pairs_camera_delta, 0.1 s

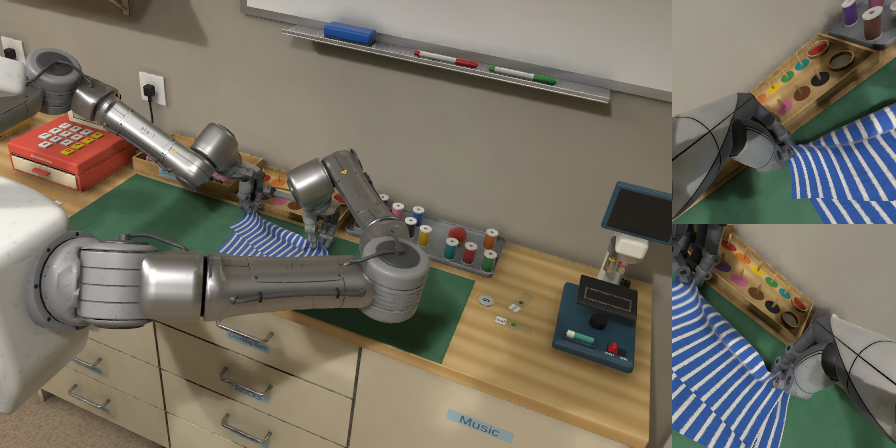R -46 39 1391, -8 84 53, 35 -47 81, 0, tips 17 42 135, 27 55 136, 6 58 136, -11 51 132. L -207 -36 1479, -9 84 53, -45 44 -78, 0, tips 19 -50 132, 25 -62 136, 6 -57 135, -11 -54 131. Base. Camera 851, 7 -82 -56

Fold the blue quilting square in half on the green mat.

R: position x=+4 y=-1 z=+10 rotation rx=+1.9 ry=+0.4 rz=-0.3 thumb thumb_x=+5 thumb_y=+37 thumb_z=-19 index index_x=-7 index_y=-21 index_z=-10 middle middle_x=-1 middle_y=-12 middle_z=-6 ring ring_x=+0 ring_y=+1 ring_z=+0 | L: position x=+3 y=+0 z=+10 rotation rx=+1.8 ry=+0.6 rz=-0.7 thumb thumb_x=+3 thumb_y=-26 thumb_z=-14 index index_x=-4 index_y=+21 index_z=-9 middle middle_x=+0 middle_y=+8 middle_z=-5 | base forward=+0 left=+0 turn_left=+0.0
